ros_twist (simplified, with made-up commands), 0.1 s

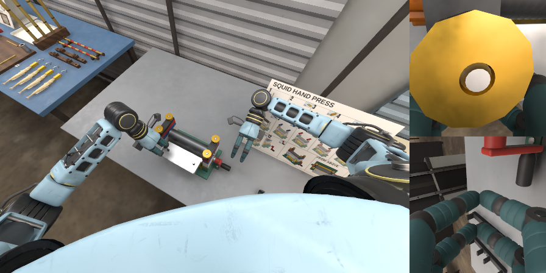R 296 -180 118, -65 52 -55, 42 -36 -83, 0, tips 18 -5 130, 19 8 130, -19 6 130, -19 -7 130. L 391 105 106, -8 -24 -97, -64 -73 24, 0, tips 19 7 130, 19 -7 130, -19 -7 129, -19 7 130. Base. Camera 116 -14 672, 46 -10 -88, -21 -98 0

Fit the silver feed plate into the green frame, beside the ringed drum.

right_twist: {linear: {x: 0.000, y: 0.000, z: 0.000}, angular: {x: 0.00, y: 0.00, z: 0.00}}
right_gripper: {position: 0.000}
right_thumb: {thumb_x: 0.000, thumb_y: 0.000, thumb_z: 0.000}
right_index: {index_x: 0.000, index_y: 0.000, index_z: 0.000}
right_middle: {middle_x: 0.000, middle_y: 0.000, middle_z: 0.000}
right_ring: {ring_x: 0.000, ring_y: 0.000, ring_z: 0.000}
left_twist: {linear: {x: 0.000, y: 0.000, z: -0.004}, angular: {x: 0.00, y: 0.00, z: 0.00}}
left_gripper: {position: 0.002}
left_thumb: {thumb_x: 0.000, thumb_y: 0.020, thumb_z: 0.001}
left_index: {index_x: 0.000, index_y: -0.019, index_z: 0.001}
left_middle: {middle_x: 0.000, middle_y: -0.019, middle_z: 0.002}
left_ring: {ring_x: 0.000, ring_y: 0.020, ring_z: 0.002}
cmd_vel: {linear: {x: 0.000, y: 0.000}, angular: {z: 0.00}}
